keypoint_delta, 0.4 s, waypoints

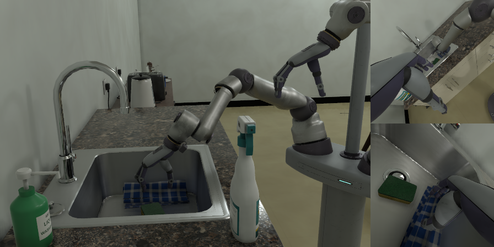R -117 577 1195, 3 100 1, -100 3 -7, 74, tips 16 6 137, 27 96 138, 5 97 138, -16 97 134. L 331 230 1077, 0 100 0, 99 0 -14, 106, tips 17 12 136, 28 -115 137, 5 -116 138, -18 -116 134. Camera 1387, -1 28 96, 100 3 0

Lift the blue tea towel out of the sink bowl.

R501500509497499505506500510t500500500i500500500m500501500r500501500 L500500500
